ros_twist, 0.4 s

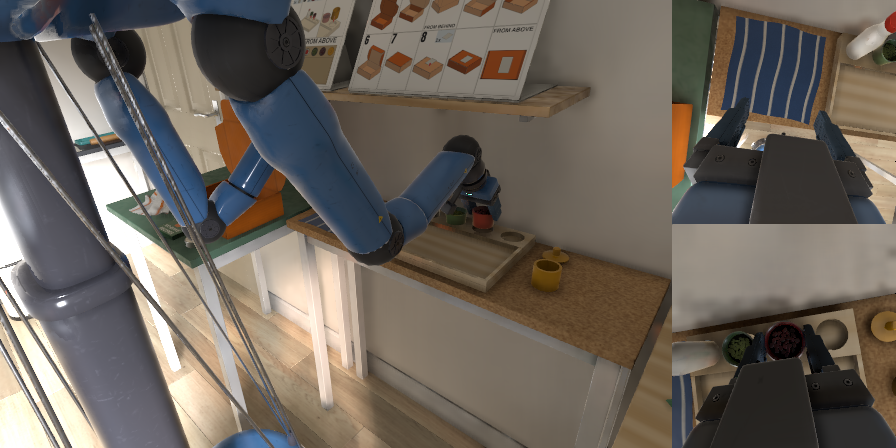R 712 -178 77, 57 1 -82, 1 -100 0, 54. L 516 145 170, 50 1 -86, 0 -100 -1, 94. Base. Camera -181 -608 526, 61 66 -44, 71 -70 -8

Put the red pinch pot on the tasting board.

right_twist: {linear: {x: 0.000, y: -0.001, z: -0.009}, angular: {x: 0.00, y: 0.00, z: 0.00}}
right_gripper: {position: 0.044}
left_twist: {linear: {x: 0.000, y: 0.000, z: 0.000}, angular: {x: 0.00, y: 0.00, z: 0.00}}
left_gripper: {position: 0.094}
cmd_vel: {linear: {x: 0.000, y: 0.000}, angular: {z: 0.000}}
